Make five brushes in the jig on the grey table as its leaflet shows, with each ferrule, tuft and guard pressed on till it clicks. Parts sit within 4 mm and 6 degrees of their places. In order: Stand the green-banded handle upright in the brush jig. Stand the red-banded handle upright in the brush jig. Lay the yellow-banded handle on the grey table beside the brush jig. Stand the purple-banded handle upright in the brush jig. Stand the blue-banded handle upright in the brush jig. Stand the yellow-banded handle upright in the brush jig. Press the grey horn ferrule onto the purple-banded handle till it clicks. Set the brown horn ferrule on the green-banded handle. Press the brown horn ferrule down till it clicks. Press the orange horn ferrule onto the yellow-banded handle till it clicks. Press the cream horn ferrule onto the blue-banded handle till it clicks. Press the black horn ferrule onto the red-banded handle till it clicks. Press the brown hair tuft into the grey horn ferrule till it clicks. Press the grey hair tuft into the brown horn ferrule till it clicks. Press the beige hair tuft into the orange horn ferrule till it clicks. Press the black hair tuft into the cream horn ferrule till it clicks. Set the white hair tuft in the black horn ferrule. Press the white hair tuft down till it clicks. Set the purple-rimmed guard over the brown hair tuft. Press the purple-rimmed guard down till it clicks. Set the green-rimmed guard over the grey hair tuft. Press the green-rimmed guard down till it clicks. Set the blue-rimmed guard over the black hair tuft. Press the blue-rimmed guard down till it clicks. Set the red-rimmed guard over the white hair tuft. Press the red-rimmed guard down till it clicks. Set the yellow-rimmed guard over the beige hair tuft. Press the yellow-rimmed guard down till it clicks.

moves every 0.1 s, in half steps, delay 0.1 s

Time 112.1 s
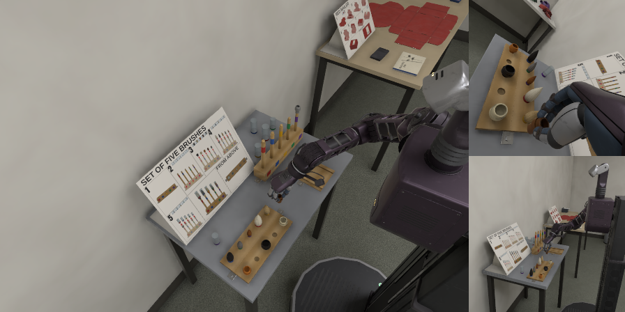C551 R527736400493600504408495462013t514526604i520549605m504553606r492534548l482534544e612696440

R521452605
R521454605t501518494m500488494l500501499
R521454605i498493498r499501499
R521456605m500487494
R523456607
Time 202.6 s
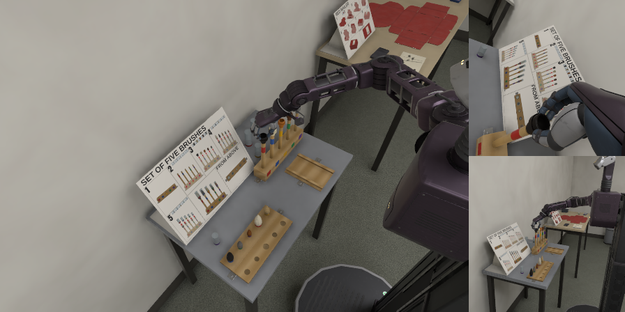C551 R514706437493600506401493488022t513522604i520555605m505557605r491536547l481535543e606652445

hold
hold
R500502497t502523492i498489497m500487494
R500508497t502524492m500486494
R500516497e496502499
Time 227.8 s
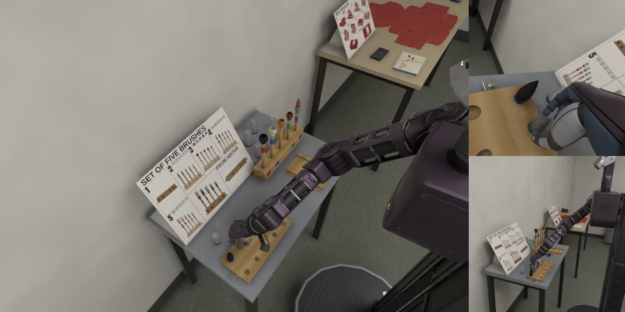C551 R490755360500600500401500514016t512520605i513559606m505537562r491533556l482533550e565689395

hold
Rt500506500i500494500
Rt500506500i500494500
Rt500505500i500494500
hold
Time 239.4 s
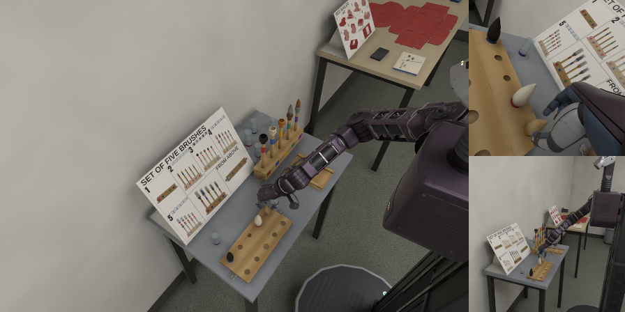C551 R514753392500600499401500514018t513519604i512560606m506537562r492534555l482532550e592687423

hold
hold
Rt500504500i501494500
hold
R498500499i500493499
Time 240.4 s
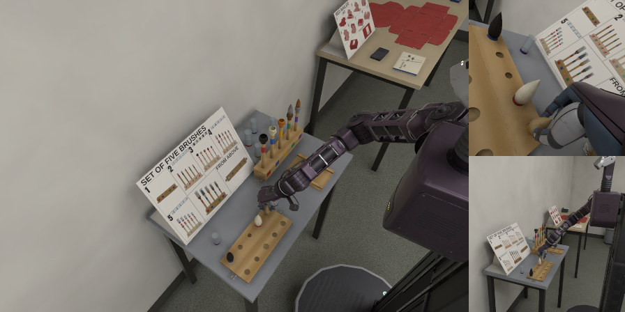C551 R514754392500600499401500514008t513524604i513551606m506537562r492534555l482532550e592687423

Rt501509497i501491496m500500497r500500498l500501498
Rt502512497i502488496l501500498
R500498500m500500497r500500497
R501486498m500500497l501500498e497490508
R502472501t501511497r500500498e499482514
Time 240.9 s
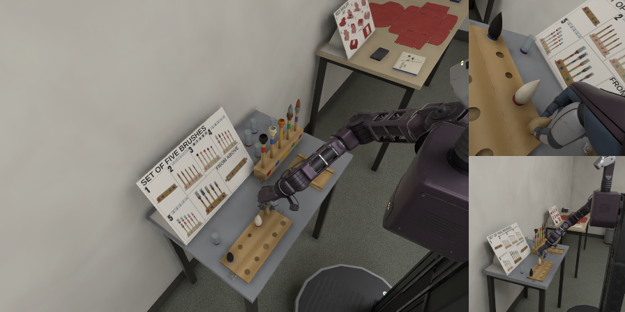C551 R515753392500600499401500514006t513525604i513550605m506537559r492534552l483533548e592686423

R510456510m500500497r500500498l500500498e511476526
R522448524r500500498l500500498e524470535
R533434542e539458549
R542426558m500500498r500500498l500500498e550446554
R543422569e557436557
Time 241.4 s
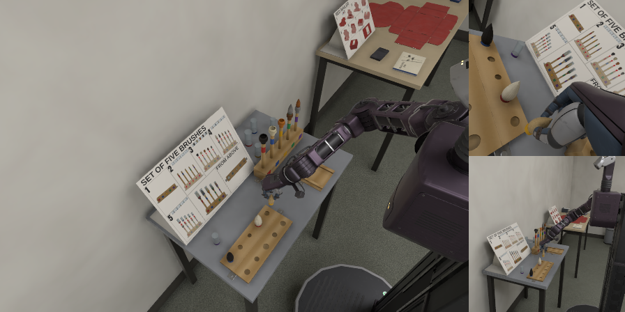C551 R521739400500600500401500514006t513525604i513550605m506537555r492534550l483533545e599677433

R543422577e559430551
R538424580m500501498r499501499l500501499
R536424586
R531428590
R525430593
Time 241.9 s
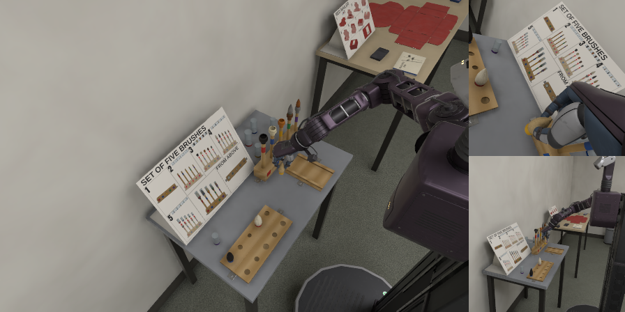C551 R529722419500600500401500514006t513525604i513550605m506538553r491534548l482534543e611663442

R519432596r500501499l500501500
R515436598
R508440600
R504444602
R499454596
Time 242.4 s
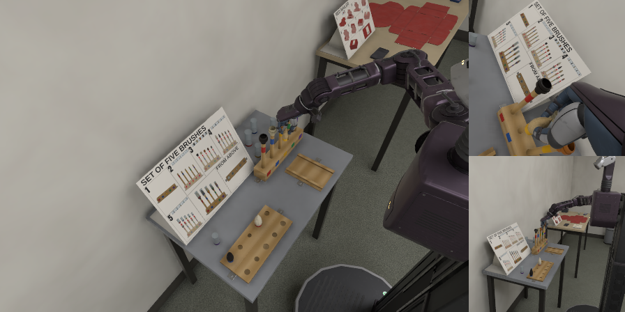C551 R533706445500600499401500514006t513525604i513550605m506538553r491535548l482535543e622650446

R494468585
R494488562
R495502541
R496506519
hold
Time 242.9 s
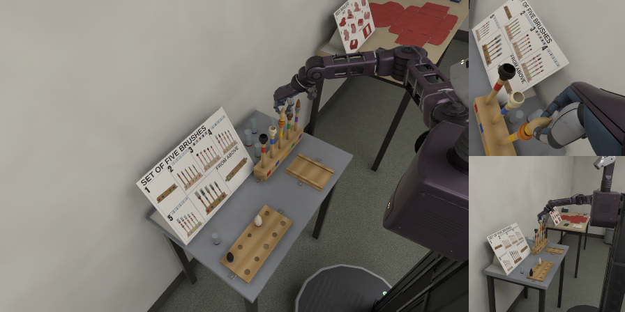C551 R532701462500600499401500514006t513525604i513550605m506538553r491535548l482535543e620647447

hold
hold
R501502496501500498500t503519493i503483493m500499501
R501504496t504529487i505474486
R500510497t504529486i505473485r500501500
R500514497498500499500t504529486i505472484m500500499e494498501
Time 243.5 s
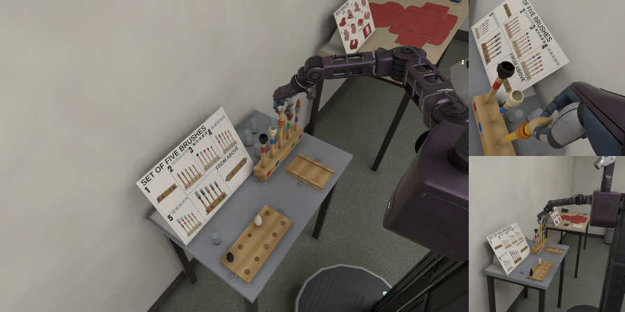C551 R532702462501600500401501514005t513526604i515550605m506537553r491535548l482535543e619647447

R500514497r500501499
R500512497
R500516497
R500522497501500498500
R501530498
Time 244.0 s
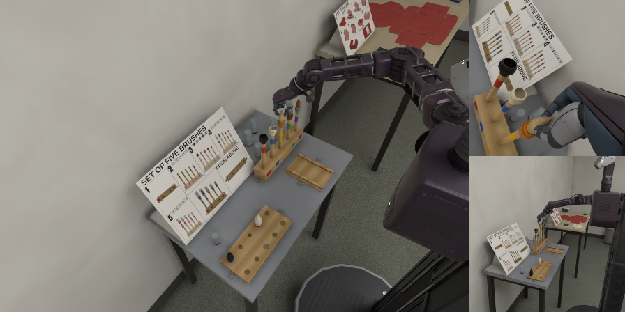C551 R532705462500600499401501514004t514527604i513550605m506537553r492536547l482535543e618648447

R501536498
R503534500
R503532500498500496500
R503520500
R503506500
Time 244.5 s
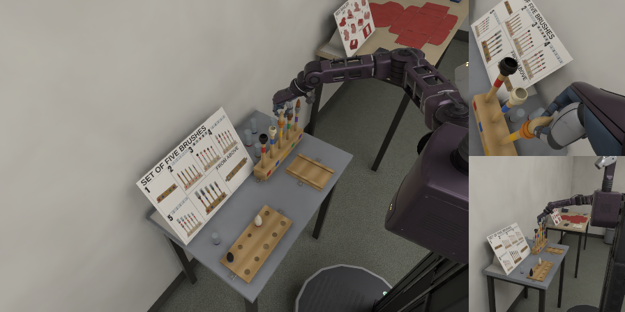C551 R532705462500600500401500514005t513526603i513549604m506537553r492536547l482535543e618648447

R500496500
R498488499
R500488497
hold
hold
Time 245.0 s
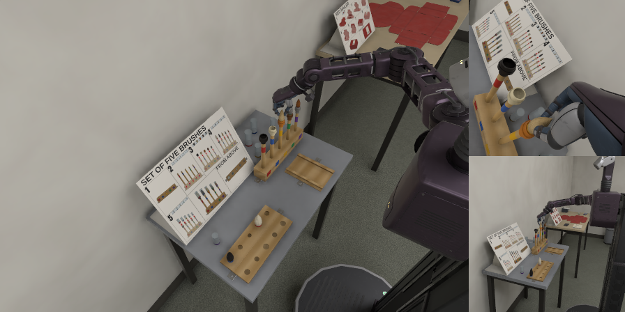C551 R532704462502600499401502514005t514526604i513549604m506537552r492536547l482535543e618647447

hold
R500498497
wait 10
R500502497
R500506497t501523491i504478490
Rt500508498i501492498
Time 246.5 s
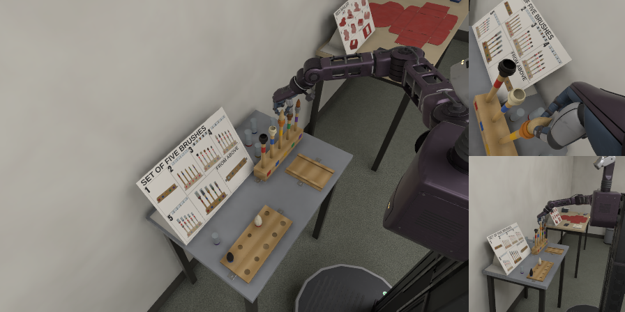C551 R532704462502600499401502514005t514526604i513549604m506537552r492536547l482535543e618647447

R501504496t500499500i500501500
Rt501497500i500503500
R500498497t501501499i500500499
R501484498t500499500i500501500
R500470497t500494500i500507500m500500502r500500501l500500501
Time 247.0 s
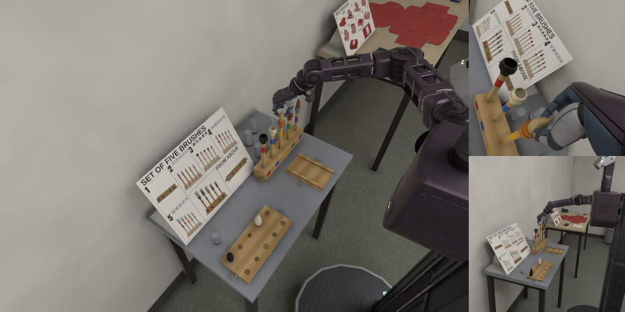C551 R532704462502600499401502514008t514524604i513551605m506537552r492536547l482535543e618647447

R500456497t499493501i499509501m500499504r500498503
R496452492m500499507r500498506l500498505
R492464477500498500500t499498500m500499506r500499503l500499503
R484482458m499500505r500500502
R472498434500496500500i500501500m499500503r500500502l501500501
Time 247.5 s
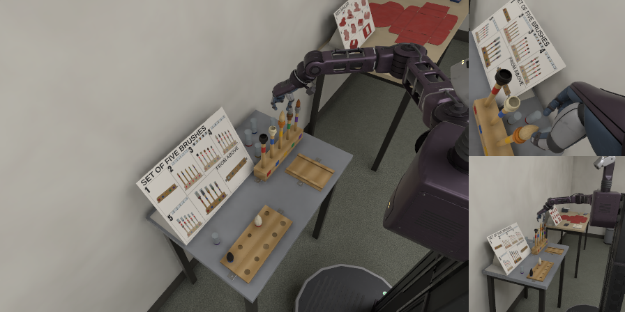C551 R531695459502600499401502513018t513518604i512560605m506536559r492535552l482533547e618645447

R464510414500494500500
R459520400500494500500m500501502l500500501e464512498
R457524396500494500500r500500502l500500501e455512497
R456526395500494500500l500500501
R457530396500492500500l500500501
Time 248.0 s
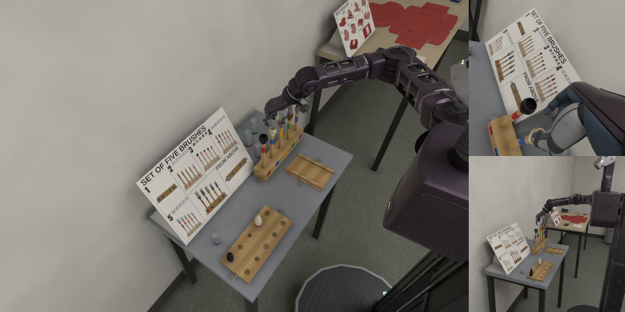C551 R521699438502600499400502509019t513518604i512561606m505537562r492534554l482533548e608648447

R456534395502492501500r500499501l500500501
R455534397500494503500
R456534398499494502500
R457536396500494500500l501500501e430534470
R458538399500494500500e429532465
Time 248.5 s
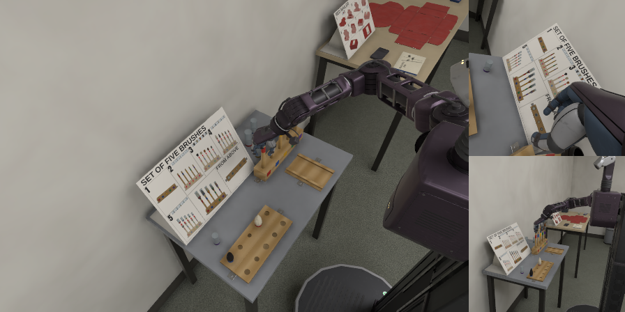C551 R510708412501600499400501503019t513518604i512561606m505537562r492533555l482533549e591657441

R455540399502492501500
R455540399
R457540401500494500500
R457542401499494502500
R457544401500492503500
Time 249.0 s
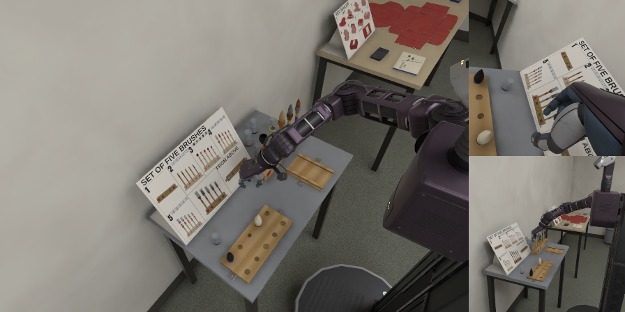C551 R499718387502600500400502497019t513518604i512561606m505537562r492533556l482533550e574667428

R455544402500492503500e440530430
R455546402502494501500
R457548403502494501500
R457550406500494500500
R460550416499494502500
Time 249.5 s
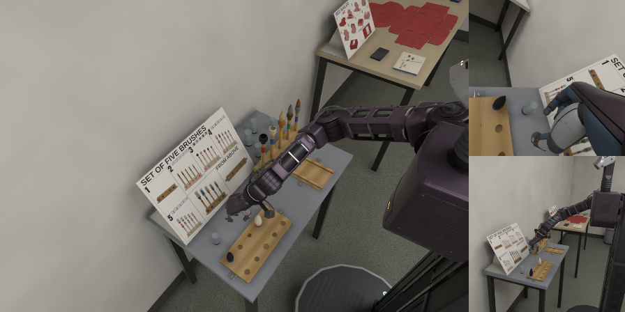C551 R489729366501600500400501492019t513518604i512561606m505537562r492533556l482533550e562673412

R468548429500494503500
R479540452
R487532470
R495518486500498500500
hold
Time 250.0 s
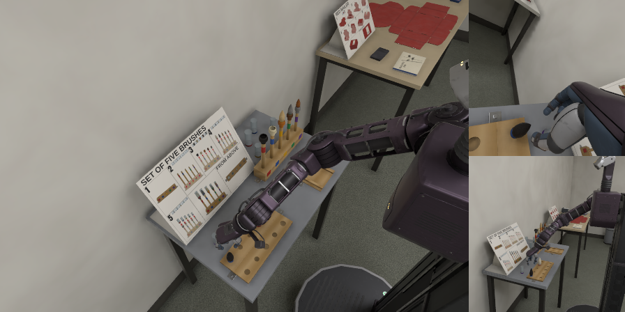C551 R482740350500600500401500488019t513518604i512561606m505537562r492533556l482533550e556679394

R500500500
hold
hold
R500518500
R500536500e500508483
R501550498e501512476
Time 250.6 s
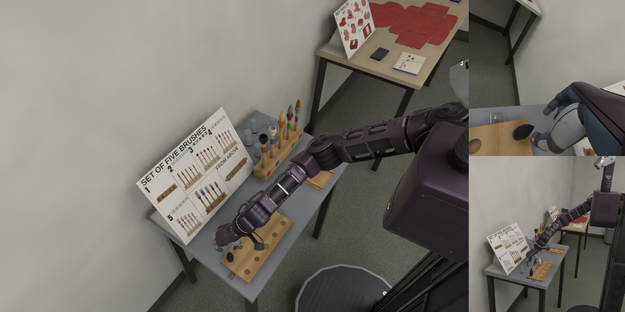C551 R481743350500600500401500488019t513518604i512561606m505537562r492533556l482533550e556680392

R500550497
R500542497
R501528498
hold
R500504500
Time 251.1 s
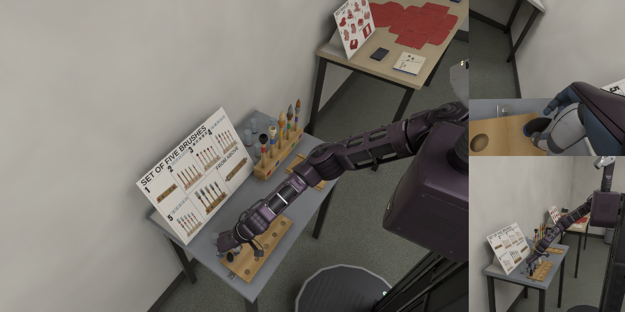C551 R481753350500600500401500487019t513518604i512561606m505537562r492533556l482533550e556682387

hold
Rt500504501i500494500
R501500498
Ri500494500
Rt500505500i500494500
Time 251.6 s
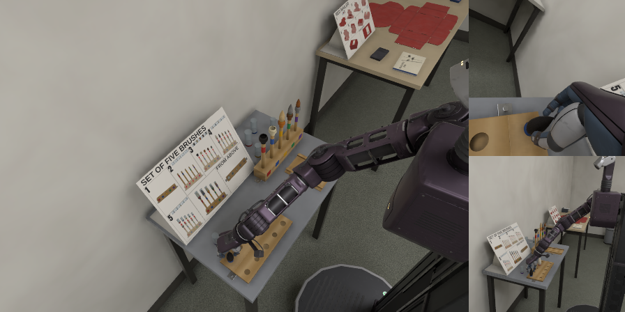C551 R481753350500600500401500487015t513520605i513557606m505537562r492533556l482533550e556683386

R501500498t500505500i501494500
Rt500505500i501494500
Rt500502499i500497499
Rt501507498i501493498m500500499r500501499l500500499
Rt501512496i502488496m500500497r500500497l500500498
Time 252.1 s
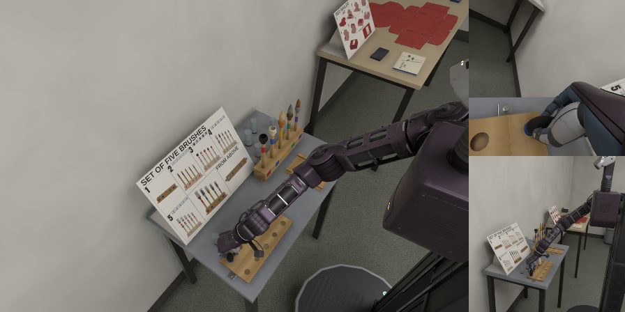C551 R481753350500600500401500488009t513524605i513553606m505537563r492533556l482533550e556683386

Rt501513496i502488496
R501492498t501513496i502487495m500500497l500500498
R501480498m500500497r500500498l501500498
R505468506t501513496r500500498
R511460518t501514496i502487496m500500497r500500498l501500498
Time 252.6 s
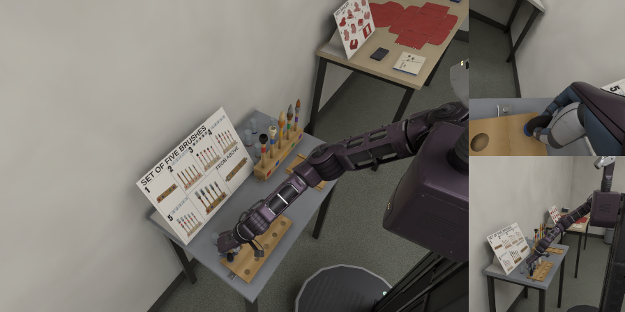C551 R481751350500600500401500487007t513524604i513551605m505537558r492533552l482533547e556682389

R521450535r500500498l500500498
R532440554m500500498r500500498
R540434567m500500498r500500498l500500498e530470597
R542432574e535462598
R543432579m500500498r500501498l500501499e540458594
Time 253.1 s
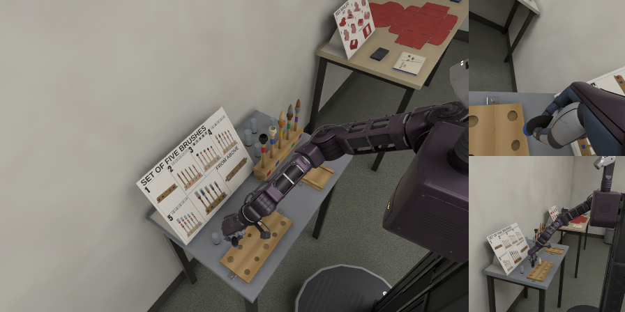C551 R488737362500600500401500488007t513525604i513551606m505537555r492533549l482533544e562676410

R544432582e546458589
R544434585e551454583
R543436587e553452576
R540438587m500500499r499501499l500501499e556450569
R542438588e560448564
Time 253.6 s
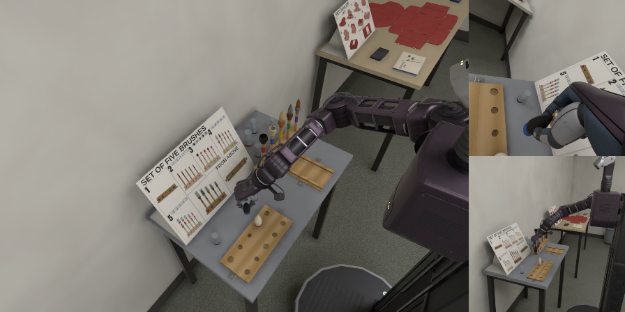C551 R499721383500600500401500487007t513525604i513551606m505537554r492534548l482534544e575665430

R540440587
R539442589
R538442590r500501500
R538444593
R538448593
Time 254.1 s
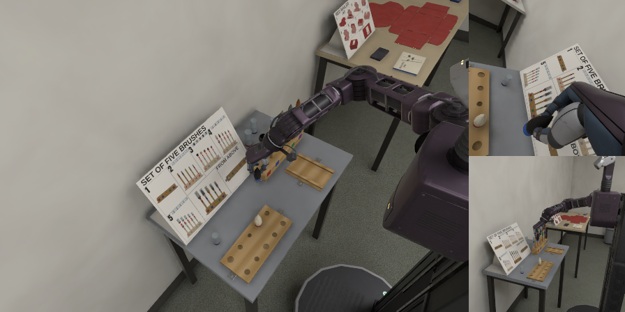C551 R508706406500600500401500487007t513525604i513551606m505537553r491535547l482535543e592653442

R535450593
R535452598
R535458598
R533466599e549468511
R531474600e537476507
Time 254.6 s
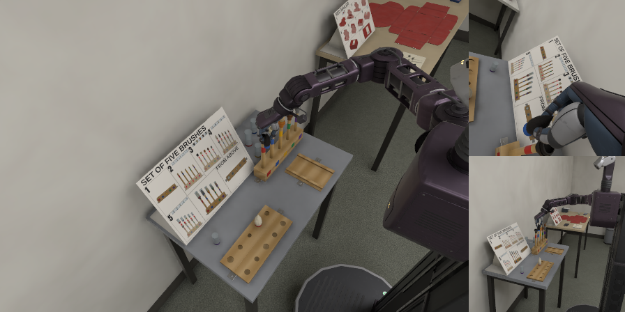C551 R517694431500600500401500487007t513525604i513551606m505537553r491536547l482535543e607644447

R528492590
R522512574
R513526550
R507528525
R502524507
